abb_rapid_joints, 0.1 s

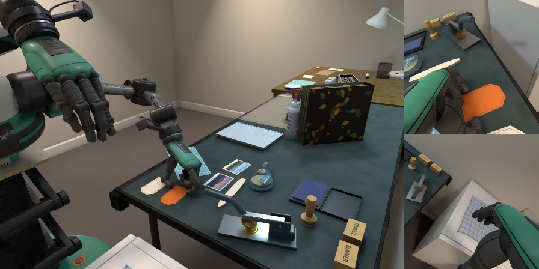R joints 130 16 -75 84 72 -98 64, 595 24 278, 0 0 -100, 100 0 0, 96, tips 15 -12 123, 21 106 124, 4 106 125, -13 107 122, -28 104 102. L joints 53 73 -37 117 63 -54 51, 572 249 -2, 1 -35 -94, -100 -7 1, 30, tips 16 -16 107, 16 -78 108, 6 -44 74, -10 -40 66, -22 -39 60. Torso joints 90. Camera 1002 -188 429, -57 72 -40, 80 60 -3
T_ROB_R: MoveAbsJ [129.9,15.7,-75.0,83.6,71.9,-97.7,64.4], vmax, fine, tool0;
T_ROB_R: g_MoveTo 96.0;
T_ROB_R: Set_thumb [14.9,-12.0,123.1];
T_ROB_R: Set_index [21.1,105.6,124.2];
T_ROB_R: Set_middle [3.9,106.3,125.3];
T_ROB_R: Set_ring [-12.6,106.7,121.6];
T_ROB_R: Set_little [-28.2,104.3,102.2];
T_ROB_L: MoveAbsJ [52.7,72.9,-37.4,117.0,62.7,-53.8,51.2], vmax, fine, tool0;
T_ROB_L: g_MoveTo 29.8;
T_ROB_L: Set_thumb [16.4,-16.0,107.4];
T_ROB_L: Set_index [15.9,-78.0,108.0];
T_ROB_L: Set_middle [6.3,-43.6,74.4];
T_ROB_L: Set_ring [-9.6,-40.4,65.9];
T_ROB_L: Set_little [-21.6,-39.1,59.5];
Set_torso [89.8];

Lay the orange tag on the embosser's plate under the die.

T_ROB_R: MoveAbsJ [130.0,15.7,-75.0,83.4,71.9,-97.7,64.3], vmax, fine, tool0;
T_ROB_L: MoveAbsJ [52.5,72.8,-37.6,117.0,62.6,-53.8,51.3], vmax, fine, tool0;
T_ROB_L: g_MoveTo 11.6;
T_ROB_L: Set_thumb [16.5,-32.0,104.4];
T_ROB_L: Set_index [17.9,-62.0,102.9];
T_ROB_L: Set_middle [6.3,-43.5,71.4];
T_ROB_L: Set_ring [-9.6,-40.4,62.9];
T_ROB_L: Set_little [-20.6,-39.1,56.5];
